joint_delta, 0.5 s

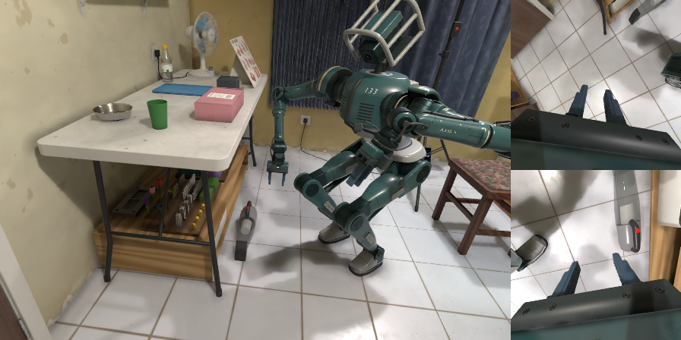R joints 47 66 -106 109 45 -48 9, 260 -320 338, 0 0 -100, 82 -57 1, 60. L joints 128 85 -118 123 93 -72 -43, 417 329 727, 37 -20 -91, -92 -19 -34, 30. Torso joints 84. Base. Camera 1038 859 1153, -42 -78 -47, -89 46 4

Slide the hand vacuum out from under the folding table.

R507508501513503492499500 L513498500497509491499500 T447 B500500500
